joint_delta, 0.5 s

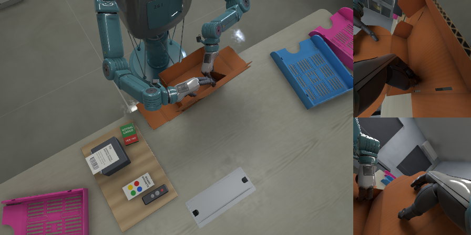R joints 57 24 -17 81 99 -71 -56, 614 -110 924, 18 65 -74, 19 72 67, 78, tips 15 0 125, 21 93 126, 5 93 125. L joints 57 21 -62 112 19 -76 4, 534 24 769, 39 23 -89, -53 85 -2, 0, tips 13 -39 124, 19 -51 125, 2 -51 125. Torso joints 181. Base. Camera 902 -425 1744, -28 18 -94, 55 84 0

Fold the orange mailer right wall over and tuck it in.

R391567528688508538580500t500500500i500500500m499501500 L496500496491504505498500t506470486i501517491m503511494
